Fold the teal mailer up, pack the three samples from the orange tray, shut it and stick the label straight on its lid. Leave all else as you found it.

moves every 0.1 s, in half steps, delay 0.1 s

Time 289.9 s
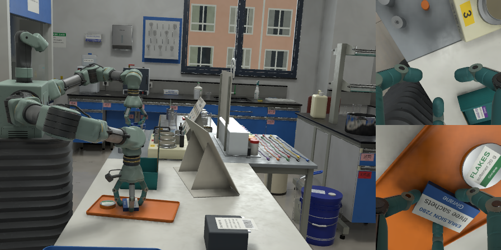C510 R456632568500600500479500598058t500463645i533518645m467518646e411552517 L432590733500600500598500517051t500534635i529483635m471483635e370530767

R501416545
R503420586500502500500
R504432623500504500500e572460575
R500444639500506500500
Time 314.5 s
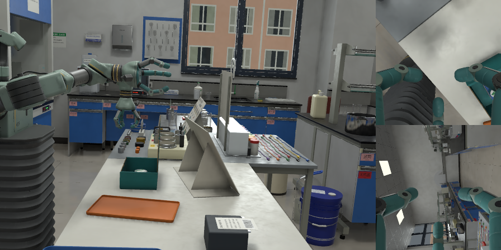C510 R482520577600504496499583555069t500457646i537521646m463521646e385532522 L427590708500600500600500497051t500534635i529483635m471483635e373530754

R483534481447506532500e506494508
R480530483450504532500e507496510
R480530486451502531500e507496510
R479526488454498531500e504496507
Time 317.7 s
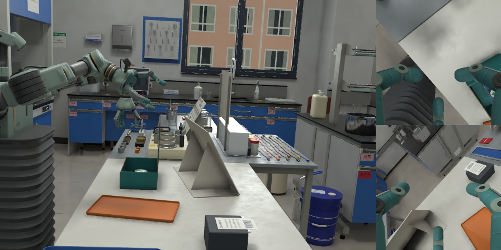C510 R472536569587543477452583473108t500437649i552530649m446531650e385528524 L427590708500600500600500497051t500534635i529483635m471483635e373530754

hold
Rt500495498
hold
Ri501501500
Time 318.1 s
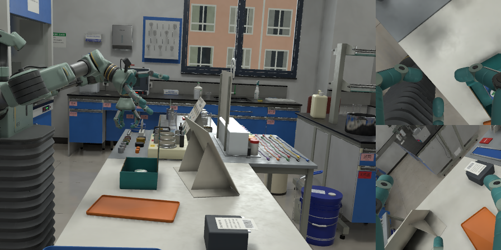C510 R472536569587543477452583473142t500419647i570541646m430541647e385528524 L427590708500600500600500497051t500534635i529483635m471483635e373530754

hold
hold
L498498496499502499500
Rt500500501 L500498492496504499500
L501498487493508499500
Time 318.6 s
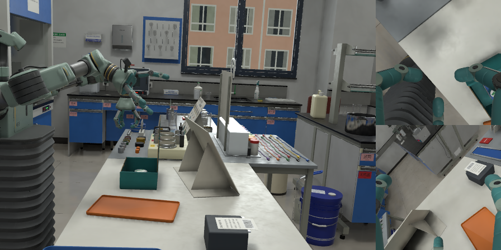C510 R472536569587543477452583473142t500418646i571541646m429541647e385528524 L427590708500600500600500497051t500534635i529483635m471483635e373530754

L504498482490512496500e503502497
L507496476487516493500e501502499
L508496469483520492500e501502499
L509494462479522491500e501506501
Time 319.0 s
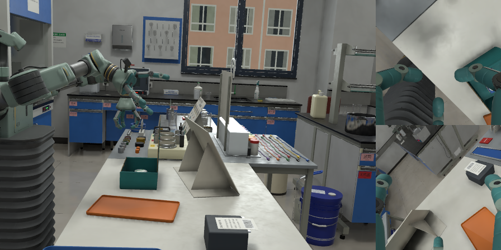C510 R472537569587543477452583473142t500418647i571541646m429541647e385528524 L428590705502600494600498491051t500534635i529483635m471483635e373530754

L510492455476526488500e501506501
L510488449471528484500e500506503
L513484443468530481500e499508504
L514478439464530480500e499510504
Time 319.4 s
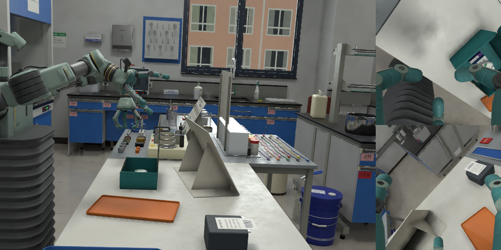C510 R472536569587543477452583473142t500418647i571541646m429541647e385528524 L431589696507597478596487475051t500534635i529483635m471483635e372531755

L517472433461530477500e502514504
L520464430460528473500e502514504
L521456429457528467500e500514506
L524446429455526463500e497512506
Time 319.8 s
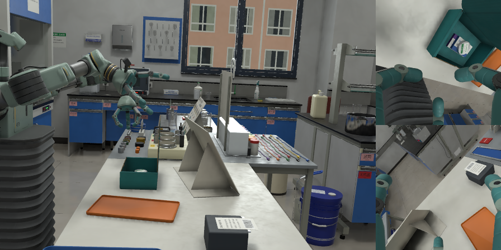C510 R472536569587543477452583473142t500418647i571541646m429541647e385528524 L435584684515588455587467463051t500534635i529483635m471483635e371533756

L527436432454522459500e496512507
L531424436452516457500e496514507
L534414444452512454500e496512507
L539406454452506451500e495514509
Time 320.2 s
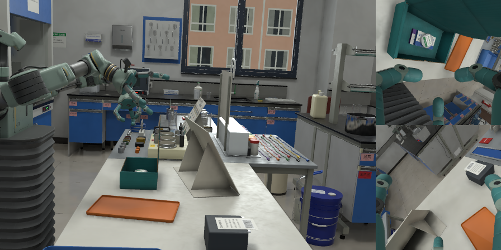C510 R472536569587543477452583473142t500418647i571541646m429541647e385528524 L440574673525571434572441464051t500534635i529483635m471483635e370534757

L543398464452500449500e495514509
L546392475454492447500e499520507
L549386489455484449500e500518506
L551380499457478450500e499510504
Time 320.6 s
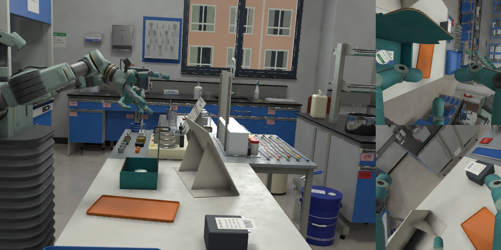C510 R472536569587543477452583473142t500418647i571541646m429541647e385528524 L448557665541540418550415483051t500534635i529483635m471483635e369535759

L554374510458472451500e504508498
L554372519462464456500
L554376530467458460500
L550384540470454465500e514500488
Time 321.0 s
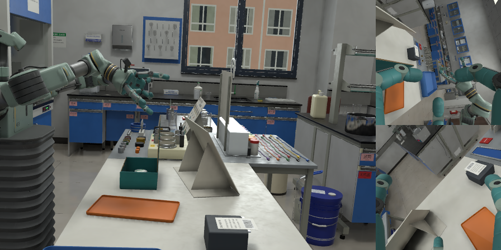C510 R472536569587543477452583473142t500418647i571541646m429541647e385528524 L459532667562502422520403514051t500534635i529483635m471483635e369535759

L551400551474450472500e514500488
L549420561480446481500e514500488
L547440570487442490500e514494486
L541458573493442496500e514494486
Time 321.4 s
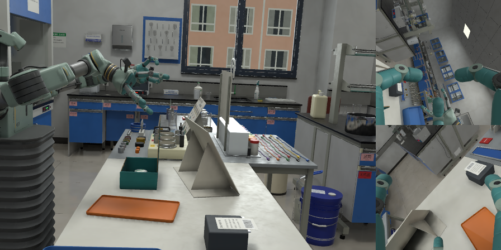C510 R472536569587543477452583473142t500418647i571541646m429541647e385528524 L469515677581480445498405531051t500534635i529483635m471483635e370534758

L534476574499442504500e514494486
L528494574504444510500e514494486
L521508573510446518500e512494487
L513522568515450522500e512494487
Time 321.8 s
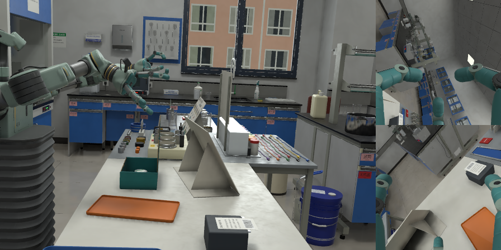C510 R472536569587543477452583473142t500418647i571541646m429541647e385528524 L475511689594481471490405530051t500534635i529483635m471483635e371533756

L504530562520454528500e512494487
L497538555523460531500e511490486
L488540550526464533500e511490486
L483542544528468535500e510492487
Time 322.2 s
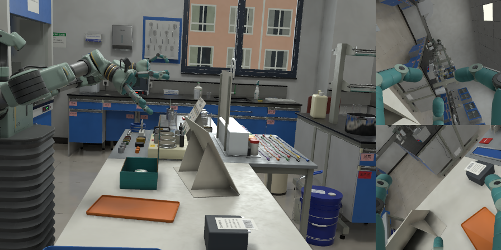C510 R472536569587543477452583473142t500418647i571541646m429541647e385528524 L477518703600500500500401516051t500534635i529483635m471483635e373531755

L478540537528474535500e510490487
L475540532528478535500e510492487
L472536526528484535500e511496488
L469534523528486535500e510496490
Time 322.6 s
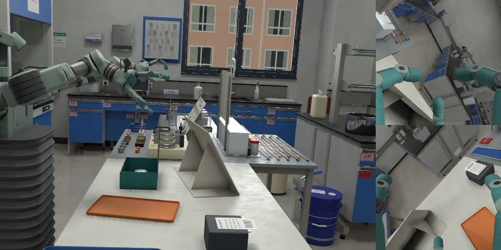C510 R472536569587543477452583473142t500418647i571541646m429541647e385528524 L474525709597517515517401503051t500534635i529483635m471483635e373530754

L469530520526490533500e510496490
L471526516525492529500e507494490
L473520513522494526500e507494490
L476518510519496524500e505494491
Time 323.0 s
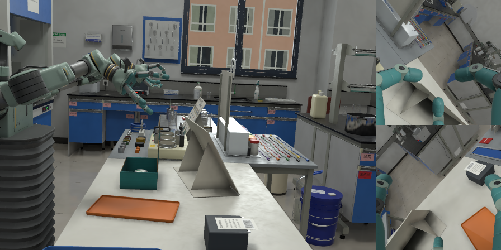C510 R472536569587543477452583473142t500418647i571541646m429541647e385528524 L469532713591532525536407489051t500534635i529483635m471483635e374529753

L478512509516498521500e507498493
L480510506513500515500e506500494
L485506505509500511500e506500494
L489504503507500507500e506502494
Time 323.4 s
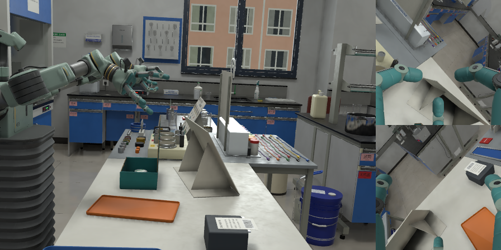C510 R472536569587543477452583473142t500418647i571541646m429541647e385528524 L466535715586541530548414480051t500534635i529483635m471483635e374528752

hold
hold
hold
R496500502503500500500t500501500i499499500m501500500 L498498493494500500500
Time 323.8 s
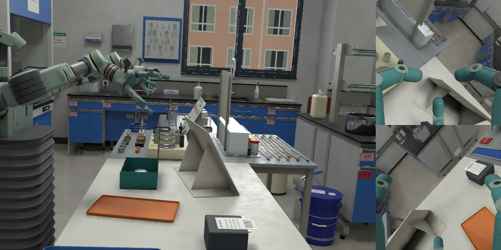C510 R472536569587543477452583473142t500418647i571541646m429541647e385528525 L465536715585543532550417478051t500534635i529483635m471483635e374528752

R492518509510498504500t500504501i496497502m504498502 L505510463470500505500
R488538519521496509500t500510502i488493504m512493504 L510522429442500508500t500499499m500500499
R486554526529496514500t500504500i496498500m503498500 L514532402422500511500
R486558526531496514500t500502499m501499499 L515534392415498516500
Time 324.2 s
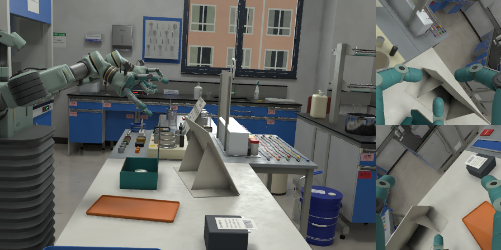C510 R471541571586548482449583479134t500424648i565537649m435537649e385530524 L466539708583551522553415495051t500533634i529483635m471483635e376528750

R485560527530496515500t500500498i501501497m498501497 L516534391414496520500
R484558529531496516500t500502499i499499499m501500499 L518536392417492526500i499500500m501501500
R485558530531496516500t500503499i497498499m502499499 L518536392419490530500i499500499
R485558530530496518500t500503501i496497501m504498501 L518536392422488536500
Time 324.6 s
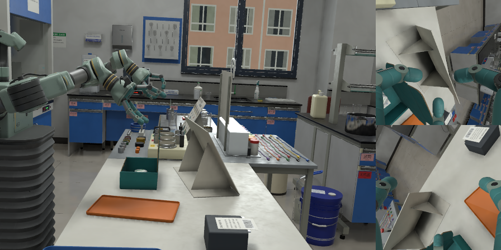C510 R469553577581559495441580495131t500426647i563536647m436537647e385535522 L470547686574566492563435542050t500533634i529483635m472484634e384531742

R484558529530498518500t500513502i484491503m516491503 L518534392423488540500
R484558529529498519500t500504500i496498500m503498500 L518536392425486544500t500499500
R484558529529498519500i498499499m501499499 L518538392429484548500t500497500i497502499m503502499
R485558530529498519500t500498499i502501498m498501498 L518536395433484552500t500499499i500500499m500500499
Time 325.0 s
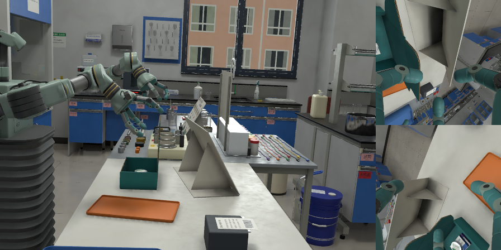C510 R466563582574567505433574506113t500434648i554531648m445532649e385538521 L473553668560573468569472566049t500533634i528483634m472484634e390535735

R485558530530500521500t500501500i500500499 L516534402442486552500i500500499
R486558529529500522500t500504500i497498500m502498500 L514528416450488546500
R486560529527500523500t500506500i497498500m503498500 L506516445468492530500
R485560530526500522500i496498500m503498500
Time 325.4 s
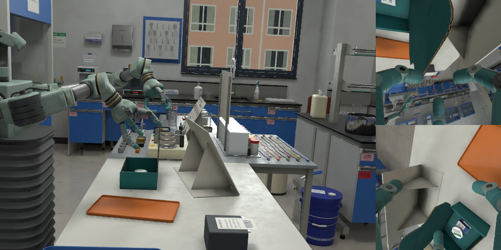C510 R464574587565574518424563518113t500434647i555532647m444532647e386544520 L476559651542574447565517574048t500532633i528484633m472484633e397540723

R484558531526500522500t500504500i496498500m503498500 L496498496
R484558531525500524500t500506500i496498500m503498500
R485558530525502524500t500502500i496498500m503498500
R488560530523502525500t500505500i496498500m503498500
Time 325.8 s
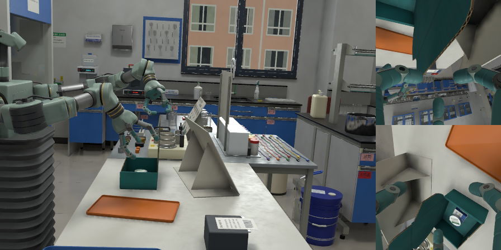C510 R461584592554579529416548526103t500441647i550529647m447530647e386549520 L476559649540573444563522574048t500532633i528484633m472484633e398541720

R488560530525502526500t500501500i496498500m504498500
R488560530525502526500t500506500i496497500m507496500
R485560530522502526500t500502500i496497500m504498500
R485560530522502526500t500506500i496497500m504498500
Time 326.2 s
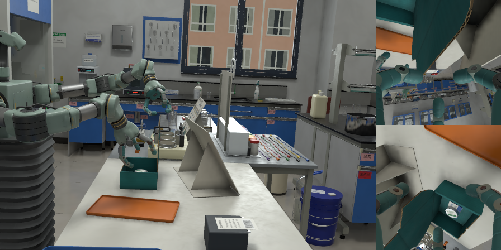C510 R459596597542581540411530533093t500444647i546527647m452527647e388555521 L476559649540573444563522574048t500532633i528484633m472484633e398541720

R485558530520502528500t500507500i496498500m504498500
R485560530520502528500t500509500i496498500
R486558531519502529500t500502500i496498500m504498500
R486556529516500527500t500504500m504498500
